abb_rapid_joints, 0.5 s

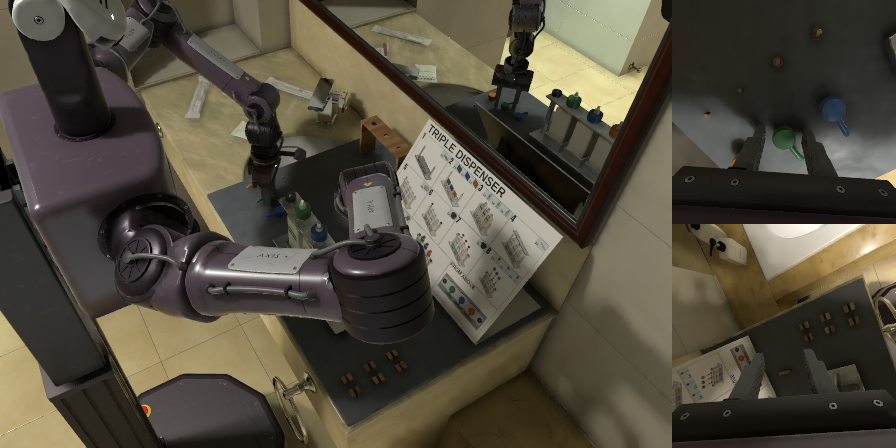R joints 127 50 -135 125 -70 -7 88, 440 -272 229, 24 -20 -95, -90 31 -29, 46. L joints 87 54 -124 98 -54 -7 -86, 426 293 31, 0 0 -100, -63 -77 0, 42. Torso joints 786. Base. Camera 31 -716 1080, 35 58 -73, 87 -50 1
T_ROB_R: MoveAbsJ [126.7,49.8,-134.5,125.0,-70.5,-6.8,88.4], vmax, fine, tool0;
T_ROB_R: g_MoveTo 45.6;
T_ROB_L: MoveAbsJ [87.1,53.5,-124.3,98.4,-53.9,-6.7,-86.0], vmax, fine, tool0;
T_ROB_L: g_MoveTo 42.0;
Set_torso [786.1];
Set_base [0.0,0.0,0.0];

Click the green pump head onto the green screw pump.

T_ROB_L: MoveAbsJ [86.8,53.4,-124.4,98.1,-53.5,-6.8,-86.2], vmax, fine, tool0;
T_ROB_L: g_MoveTo 2.0;
Set_base [0.0,0.1,0.0];
